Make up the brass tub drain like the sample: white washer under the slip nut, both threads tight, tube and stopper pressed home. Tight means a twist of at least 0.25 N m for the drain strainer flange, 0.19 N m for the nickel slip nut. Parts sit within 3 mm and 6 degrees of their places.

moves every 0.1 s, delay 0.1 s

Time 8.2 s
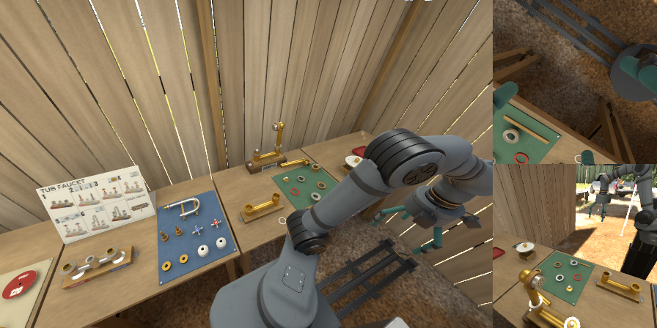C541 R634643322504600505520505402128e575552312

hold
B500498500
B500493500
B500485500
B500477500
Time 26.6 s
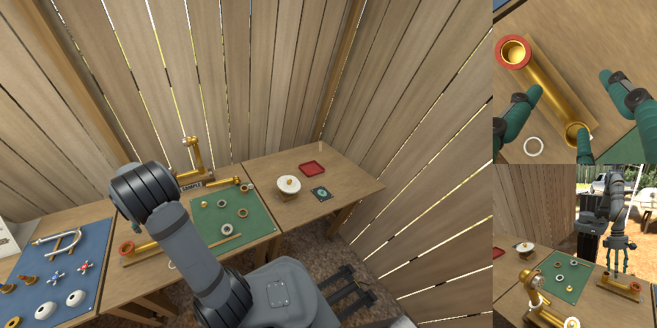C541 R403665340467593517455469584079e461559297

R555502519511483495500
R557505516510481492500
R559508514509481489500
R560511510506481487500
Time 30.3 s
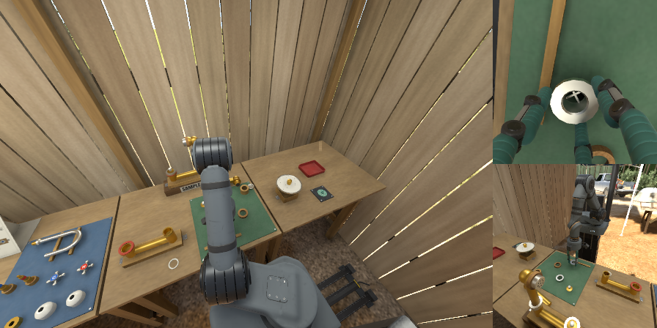C541 R478696349500600501402500518055e482566330

R488450497503485502500
R479448495507477503500
R471453494510471505500
R466459492512467506500
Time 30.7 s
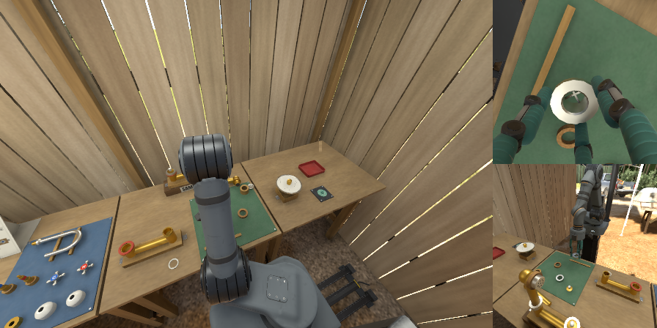C541 R472673348495600509400496491055e484553312

R463463492513464506500e504489450
R461467491514462505500e502494457
R459471490515460503500e502496465
R458475491515459500500e501498474
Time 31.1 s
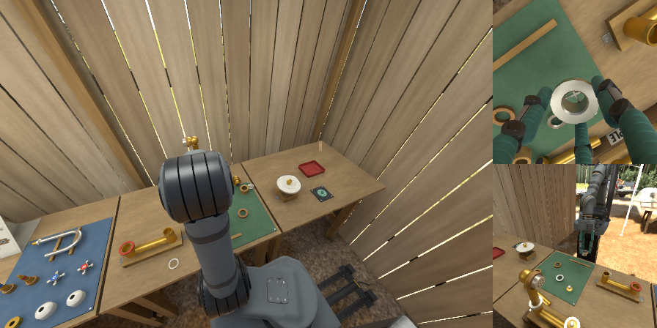C541 R455658344478595521421496439055e486548290

R457478490513459498500
R456482489512459496500
R455485488512458494500
R454489487512458494500
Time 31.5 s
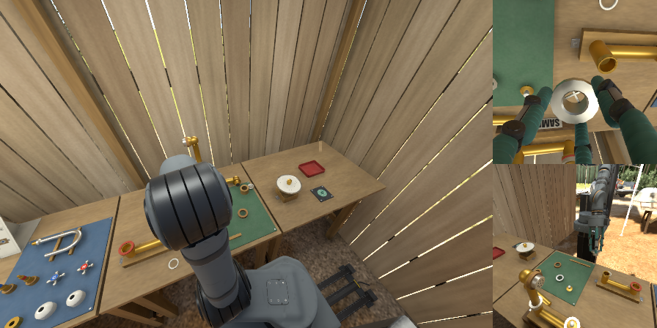C541 R437649339469592523474515405055e486547282

R454492488512459494500
R454495488512459493500
R455498488511460492500
R456502487508461490500
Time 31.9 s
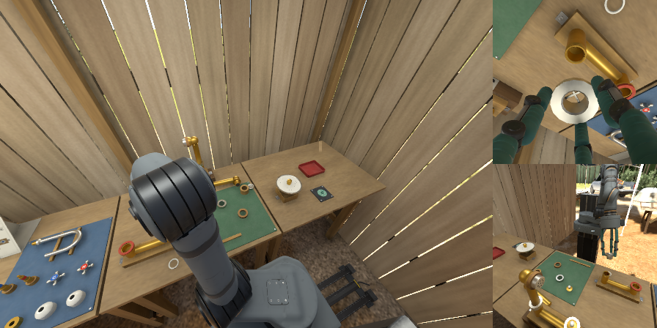C541 R417646333467592518537531412055e479548284

R457506487506463489500
R458509488504465488500
R460512489502467487500
R464514489501470487500
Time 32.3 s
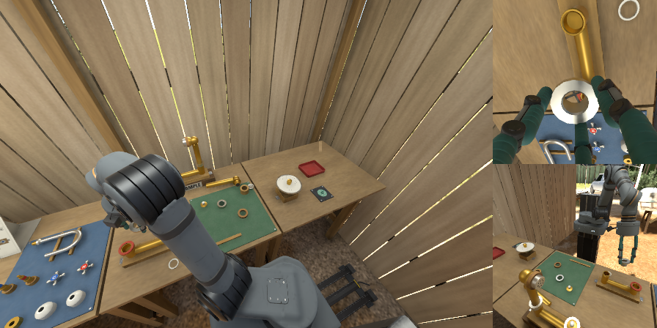C541 R398649328478597509583524450055e464554292

R466516490500473489500
R468518491498476491500
R471520492498479492500
R475522493498483494500
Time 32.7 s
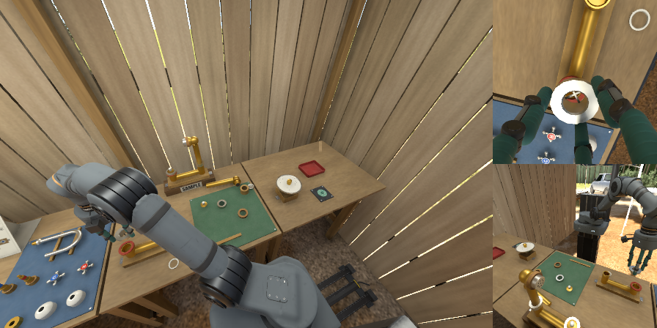C541 R384657324495600502599505487055e443568300

R479523494499486497500
R486519497500490499500
R493513498500494500500
R497505500
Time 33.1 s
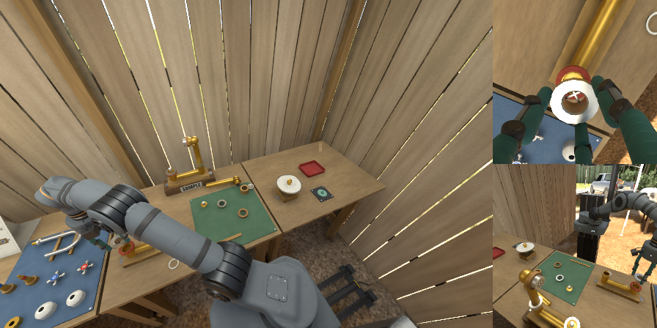C541 R376667321501600500600499506055e431584303

hold
R500499501
hold
R500501500
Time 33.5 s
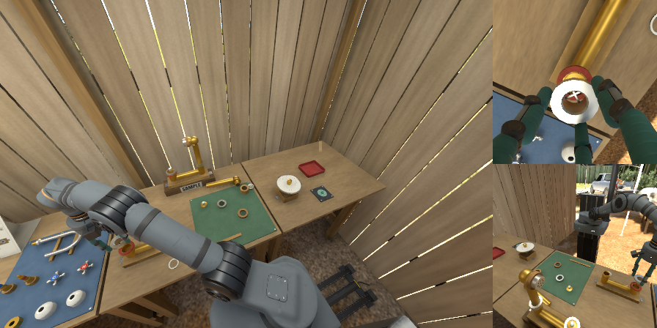C541 R376668321500600500600500507055e431585303

R501509500
R502518500
R501519501
R500514501
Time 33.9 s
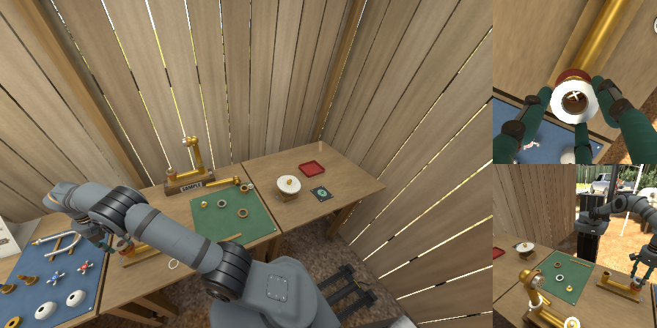C541 R376673321501600500600499507055e430586303

R500509500
R500507500
R500506500
R500506500
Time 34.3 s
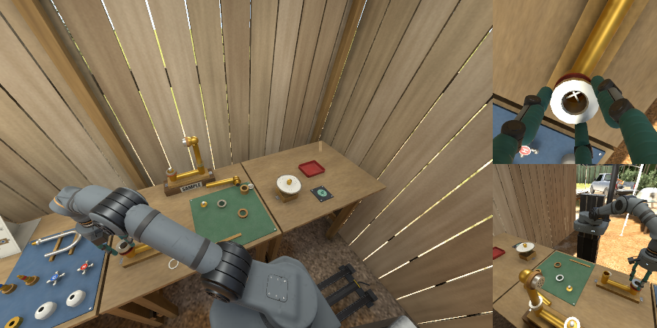C541 R376678321500600500600500507055e429588304

R501506501
R501505501
R501503501
hold
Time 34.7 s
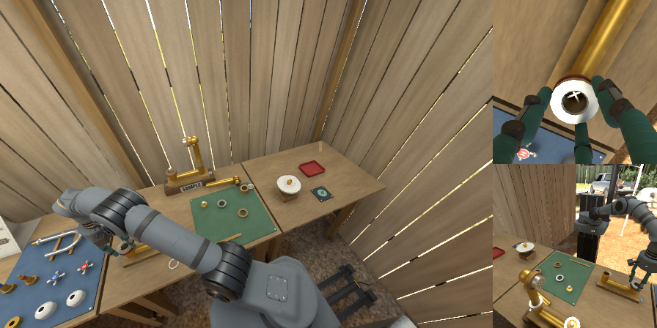C541 R376680321500600500600500507056e429589304

hold
R500499500500500500500
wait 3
R501501501500523500508
R501501501500546500500
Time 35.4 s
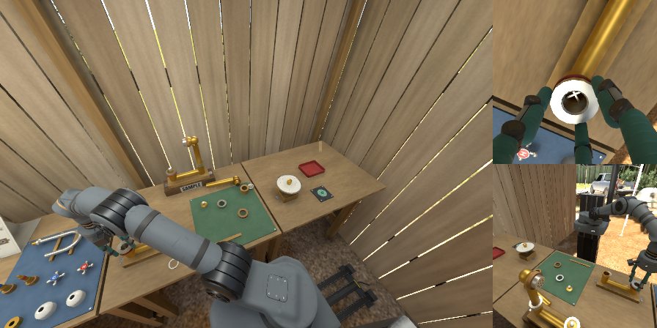C541 R376680321500600500600500502056e429589304

R501502501500553500500
R501502501499553500500
R501502501499554499500
R501501501499554499500
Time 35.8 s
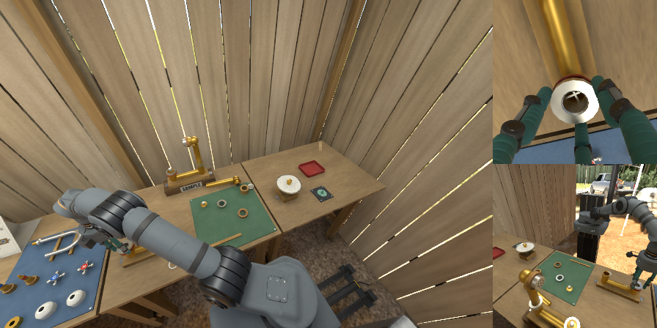C541 R376680321500600500571500429056e429589303

R501501501500554499500e499505494
R501501501500554500500
R501501501500554500500
R501501501500554499500
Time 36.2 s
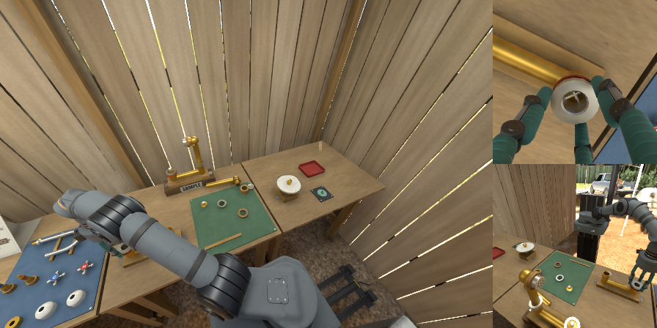C541 R376680322500600500495500400056e429590301

R501501501500553499500
R501501501500553500500e500508494
R501501501500554500500
R501501501500554500500
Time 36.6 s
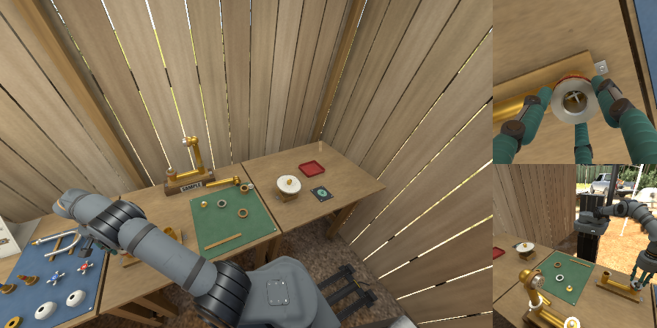C541 R376680321500600500423500436056e428593299

R501501501500554500500
R501501501499554500500
R501501501499554500500
R501501501500554499500e500511496
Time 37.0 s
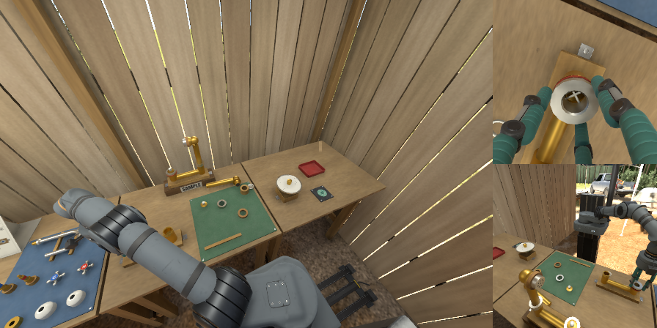C541 R376680321500600500401500514056e429596297

R501501501500553499500
R501501501500554499500
R501501501500554499500
R501501501500553500500e501512496
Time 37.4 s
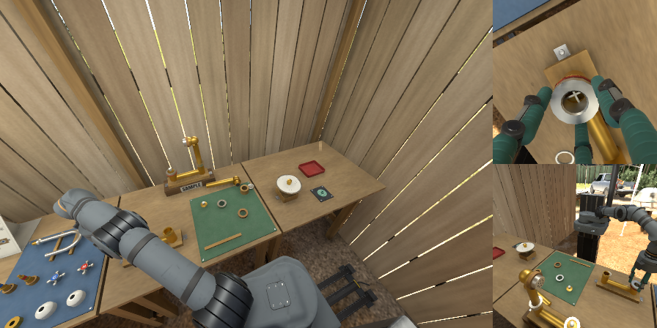C541 R376680321500600500444500583056e428600296

R501501501500554500500
R501501501500554499500
R501501501499554499500
R502501501499550500500
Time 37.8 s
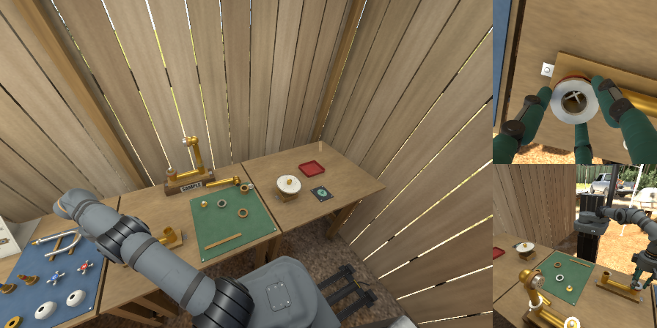C541 R376680321500600500523500597056e428604295

R502501501500531500500
hold
R501500501500501499500
hold
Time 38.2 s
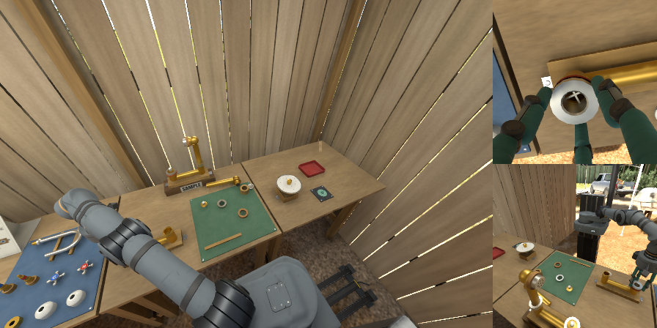C541 R376680321499600500557500582056e429606295

hold
R500499500500500500500
hold
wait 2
R500500500500499500510
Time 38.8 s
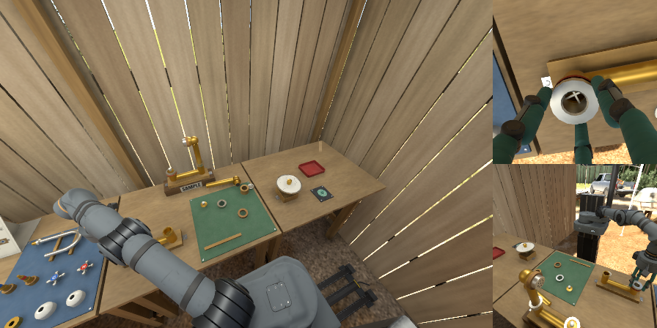C541 R376680321500600500558500582056e428606295

R500500500500500500509
R500500500500500500500
hold
R500500500500498500500
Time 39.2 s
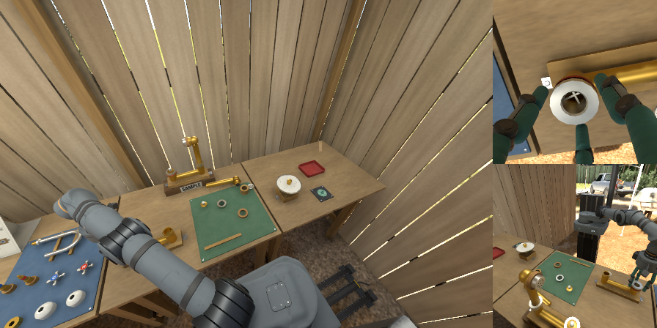C541 R376680321500600500558500582065e428606295

R501500500500480500500
R501501500500458500500
R501501500501447500500
R500500500501445500500
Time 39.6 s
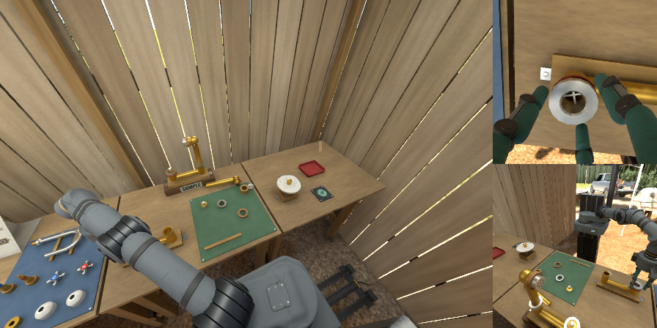C541 R376681321500600500519500598065e428604295

R500500499500445500500
R500500500500445500500
R500500501500445500500e500492503
R499499501500444501500
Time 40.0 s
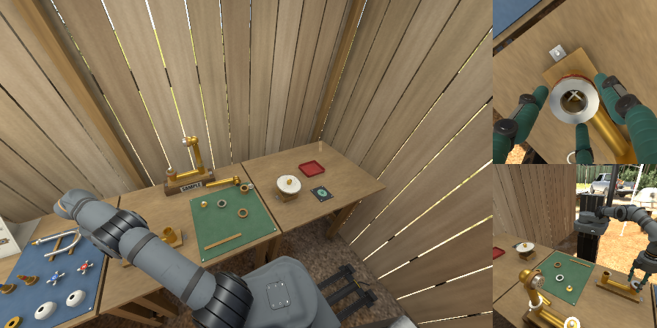C541 R376681321501600500438500579065e428599296

R500500500500444501500
R500500500500445500500e501494502
R500500500500445500500
R499500500500445500500
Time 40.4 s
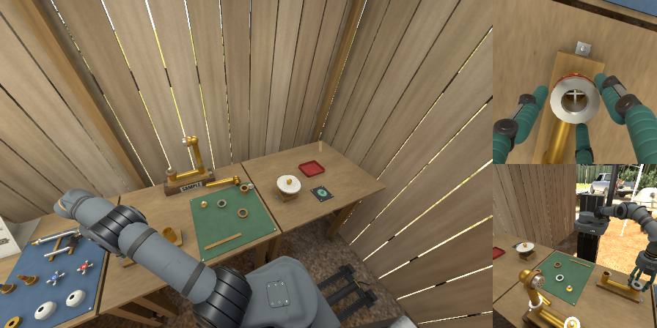C541 R376681322500600500400500504065e428596297

R500500500500445500500
R500500500500445500500
R500499500500444501500
R500500500500445501500e501495502
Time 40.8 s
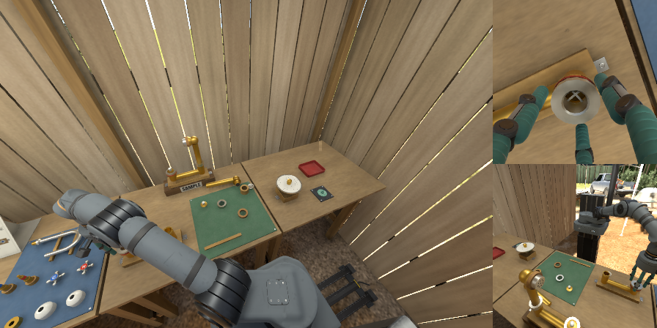C541 R376681321501600500424501435065e428593299

R500500500500445500500
R500500500500445500500
R500500501500444500500
R501500500500445500500
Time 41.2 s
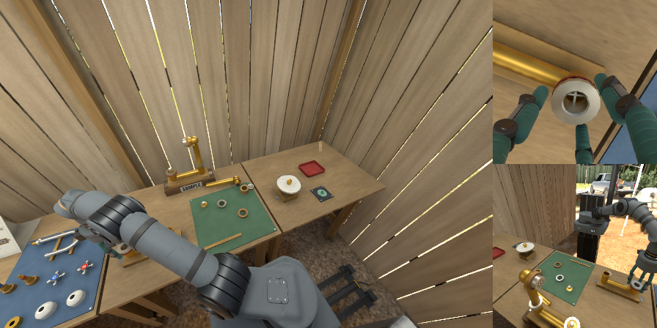C541 R376681322500600500509500400065e428591301

R500500499500445500500
R500500500500446500489
R500500501500464500500
R500500501500486500500
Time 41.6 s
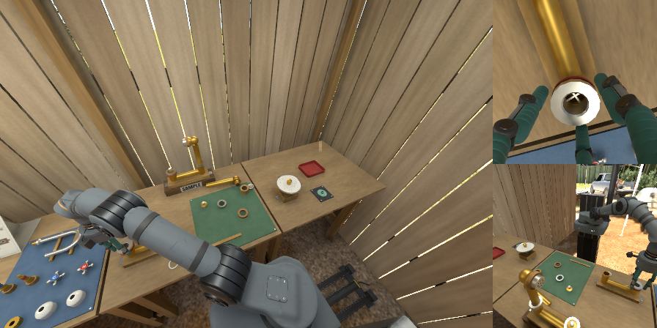C541 R376681322500600500579500438065e429589303

hold
hold
hold
R501500501500502500500
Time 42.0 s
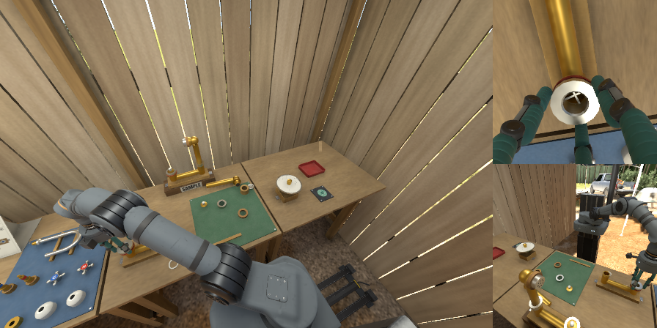C541 R376681321500600500582500443056e429589303

R501500501500520500500
R501500501500542500500e499503494
R501500501500553500500
R501500501500556499500
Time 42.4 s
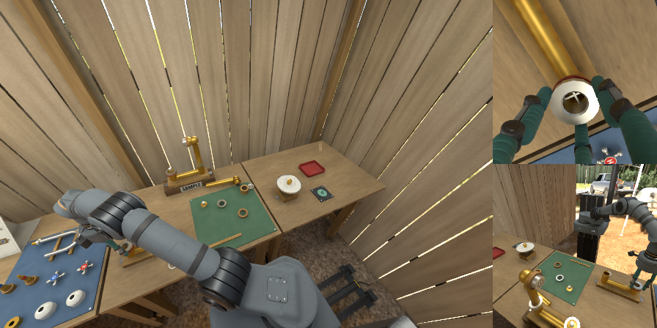C541 R376681321500600500551500414056e429589302

R501500501500556499500
R501500501500556500500
R501500501500556500500
R501500501500555500500
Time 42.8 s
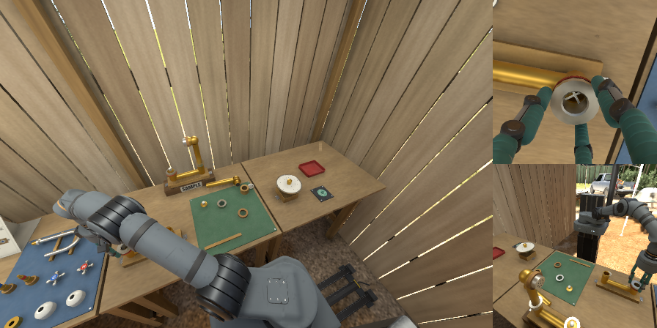C541 R376681321500600500468500405056e428591300

R501500501500555500500e500507494
R501500501499556500500
R501500501500556500500
R501500501500555500500
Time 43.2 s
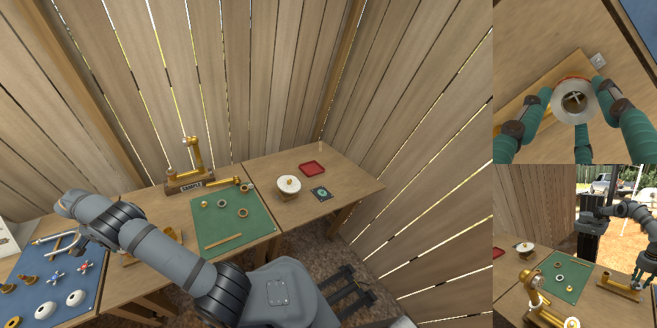C541 R376681321500600500408500462056e429594299

R501500501500555500500
R501500501500556499500e500511496
R501500501500556499500
R501500501500556500500
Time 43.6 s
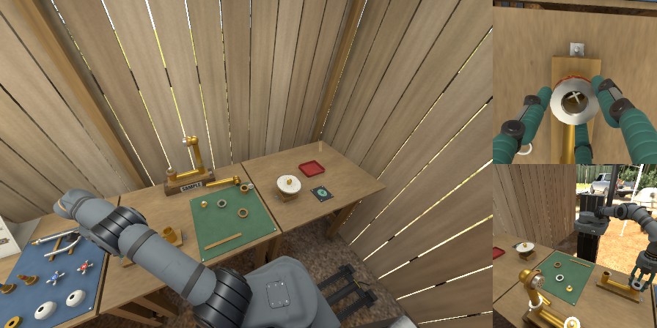C541 R376681321500600500411500545056e428597297

R501500501500555500500
R501500501500555500500e500511497
R501500501500555500500
R501500501500555499500
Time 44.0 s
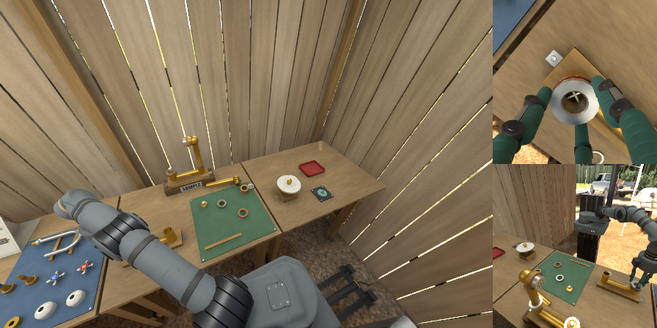C541 R376681321500600500475500597056e429601295

R501500501499556499500
R502500501499554500500
R502500501500536500500
R502500501500514499500
